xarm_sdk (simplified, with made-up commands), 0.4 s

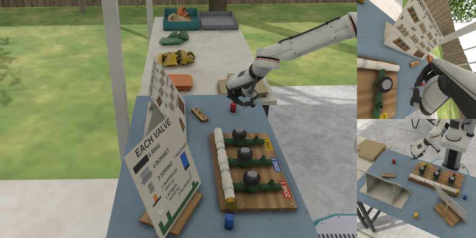R 644 -159 1021, -30 -26 -92, 77 -63 -7, 0, tips 24 54 154, 27 77 157, 9 64 89, -14 60 80, -31 59 73. Base. Camera 887 1140 1723, 2 -86 -51, -100 -2 -1
arm.set_servo_cartesian([643.7, -159.0, 1021.4, -175.6, 22.8, 52.6])
arm.set_gripper_position(0)
arm.move_thumb(24.5, 53.7, 154.1)
arm.move_index(27.0, 77.1, 156.5)
arm.move_middle(9.2, 63.9, 88.8)
arm.move_ring(-14.0, 60.3, 80.0)
arm.move_little(-31.1, 59.4, 72.5)
base.move(0.0, 0.0, 0.0)

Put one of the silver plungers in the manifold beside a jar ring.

arm.set_servo_cartesian([596.9, -110.6, 984.6, -171.3, 23.5, 36.0])
arm.move_thumb(26.1, 61.7, 150.8)
arm.move_index(28.2, 68.5, 152.2)
arm.move_middle(9.2, 63.9, 89.6)
arm.move_ring(-13.9, 60.0, 80.3)
arm.move_little(-30.5, 59.1, 72.7)
base.move(-0.1, -0.1, 0.0)
